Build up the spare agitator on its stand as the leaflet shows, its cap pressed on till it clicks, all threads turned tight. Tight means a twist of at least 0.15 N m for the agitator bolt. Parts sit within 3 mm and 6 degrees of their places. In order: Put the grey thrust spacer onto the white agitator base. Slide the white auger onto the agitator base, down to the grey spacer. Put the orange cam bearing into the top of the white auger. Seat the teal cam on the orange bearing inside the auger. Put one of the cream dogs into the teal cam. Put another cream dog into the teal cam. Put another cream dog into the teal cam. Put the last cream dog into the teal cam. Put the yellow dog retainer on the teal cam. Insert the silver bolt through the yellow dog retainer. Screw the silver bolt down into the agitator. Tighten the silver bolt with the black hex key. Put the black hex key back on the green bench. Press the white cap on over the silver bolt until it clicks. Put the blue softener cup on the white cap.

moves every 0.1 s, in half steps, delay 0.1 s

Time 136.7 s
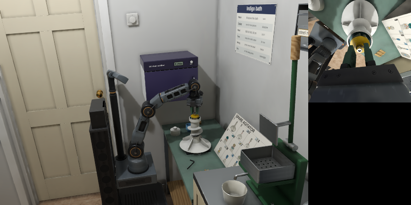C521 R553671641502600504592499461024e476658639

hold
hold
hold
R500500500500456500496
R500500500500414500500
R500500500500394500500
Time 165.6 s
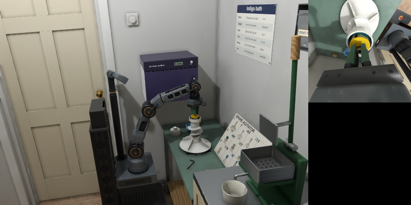C521 R554673641500600501415501447011e477658640

R500500500500610500500
R500500500500610500500
R500500500500612500500
R500500500500612500500
R500500500500610500500
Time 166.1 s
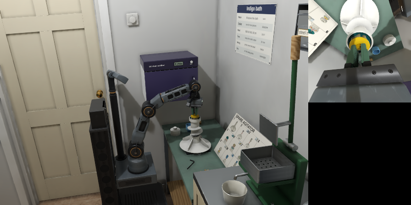C521 R554673641501600501410500544011e477658640

R500500500500610500500
R500500500500610500500
R500500500500610500500
R502500499500612500500
R502500499500612500500
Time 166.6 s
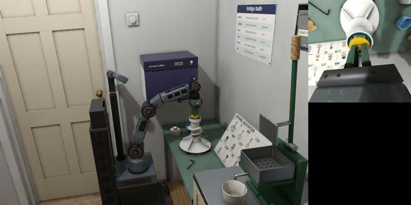C521 R554673641501600501489499599011e477658640

R502500499500610500500
R502500499500610500500
R502500499500610500500
R502500499500612500500
R502500499500612500500
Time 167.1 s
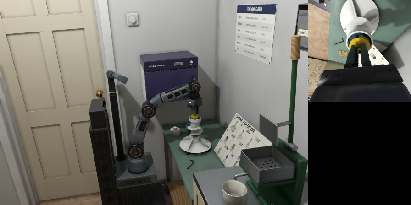C521 R554673641500600501578499562011e477658640

R502500499500610500500
R502500499499610498500
R502500499499612498500
R502500499500612500500
R502500499500610500500
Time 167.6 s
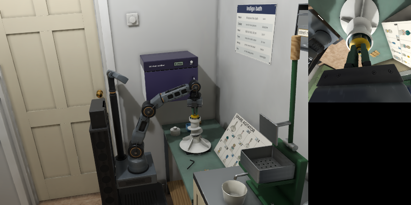C521 R554673641500600501594500466011e477658640

R499500498500610500500
R499500498500608500500
R499500498500588500500
R500500500500564500500
R500500500500534500500
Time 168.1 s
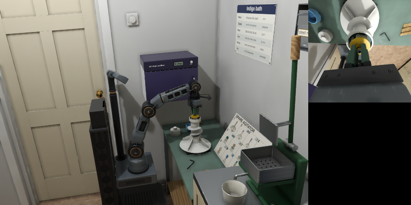C521 R554673641500600501532501405011e477658640

R500500500500512500500
hold
hold
R499500498500500500510
R499500498500500500509
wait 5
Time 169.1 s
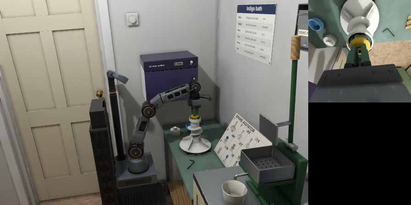C521 R554673641501600501522501402011e477658640

hold
R500500500500494500500
R500500500500460500500
R501500502500424500500
R500500500500408500500
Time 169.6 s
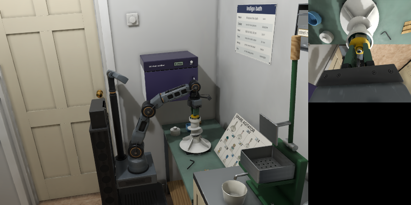C521 R554673641500600501540501409020e477658640

R500500500500404500500
R500500500500404500500
R500500500500404500500
R502500499500404500500
R500500500500404500500
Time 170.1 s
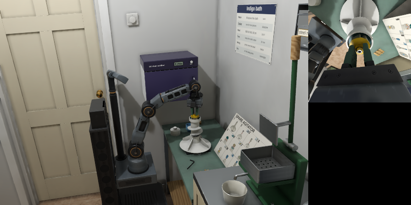C521 R554673641500600501596500472020e477658640

R500500500500404500500
R500500500500404500500
R500500500500404500500
R500500500500406500500
R500498500500422500500
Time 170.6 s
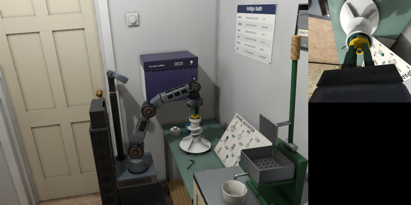C521 R554673641501600501583499556020e477658640

R500500500500444500500
R500500500500470500500
hold
hold
hold
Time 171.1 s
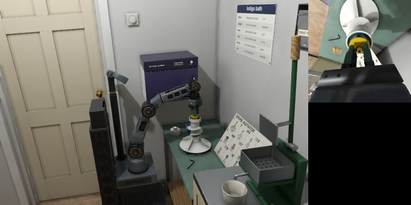C521 R554673641501600501559499581020e477658640

R500500500500500500480
hold
hold
hold
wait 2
R500500500500524500500
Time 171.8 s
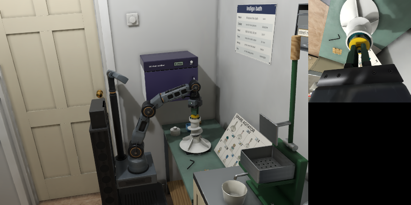C521 R554673641501600501559499581011e477658640

R500500500500568500500
R500500500500600500500
R500500500500608500500
R500500500500610500500
R500500500500612500500
